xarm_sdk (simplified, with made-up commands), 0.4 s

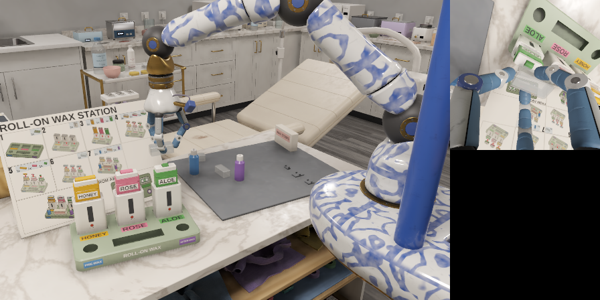R 494 348 226, -2 -1 -100, 24 97 -1, 30, tips 0 -23 146, 21 11 146, -19 11 146. Base. Camera -358 797 622, 74 -55 -39, -59 -80 1
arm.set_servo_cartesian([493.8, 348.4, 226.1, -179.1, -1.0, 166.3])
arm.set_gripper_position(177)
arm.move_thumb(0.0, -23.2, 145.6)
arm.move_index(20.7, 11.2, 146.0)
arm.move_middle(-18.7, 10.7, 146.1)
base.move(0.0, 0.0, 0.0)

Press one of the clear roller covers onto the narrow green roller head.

arm.set_servo_cartesian([488.2, 343.3, 205.6, -180.2, -0.6, 165.8])
arm.set_gripper_position(87)
arm.move_thumb(0.0, -16.3, 142.6)
arm.move_index(10.5, 6.2, 142.0)
arm.move_middle(-8.7, 5.4, 141.5)
